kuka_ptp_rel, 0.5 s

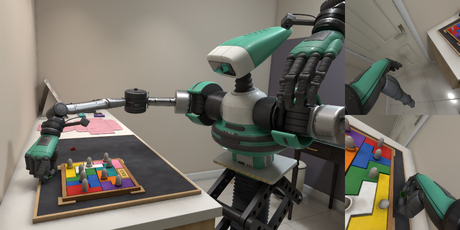R joints 105 35 -98 47 122 -58 -47, 717 -239 11, 0 0 -100, 65 76 0, 9, tips 17 28 107, 18 62 108, 7 44 74, -9 40 66, -21 39 59. L joints 109 82 -41 116 94 -108 33, 402 348 308, 0 0 -100, -100 0 0, 96, tips 15 12 123, 21 -106 124, 4 -106 125, -13 -107 122, -28 -104 102. Torso joints 158. Base. Camera 902 573 348, -63 -76 -16, -77 63 4

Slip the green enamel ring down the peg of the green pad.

R: PTP_REL {A1 1.42, A2 0.58, A3 0.21, A4 1.30, A5 -0.70, A6 -0.94, A7 1.48}
R: GRIP(3.9)
R: SET_thumb({thumb_x 1.2, thumb_y 2.3, thumb_z -1.0})
R: SET_index({index_x 1.4, index_y -1.5, index_z -1.4})
R: SET_middle({middle_x 0.0, middle_y 0.1, middle_z -3.7})
R: SET_ring({ring_x 0.1, ring_y 0.1, ring_z -3.9})
R: SET_little({little_x 0.0, little_y 0.0, little_z -2.7})
L: PTP_REL {A1 0.01, A2 0.06, A3 0.03, A4 0.04, A5 0.05, A6 0.00, A7 0.00}
